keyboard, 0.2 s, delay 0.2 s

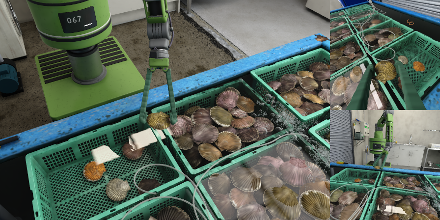R -28 716 623, -2 73 -68, -100 -1 2, 87. Camera 1222, 0 73 68, 100 0 0

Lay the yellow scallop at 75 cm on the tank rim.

> d37 f1 w30 q7 x2
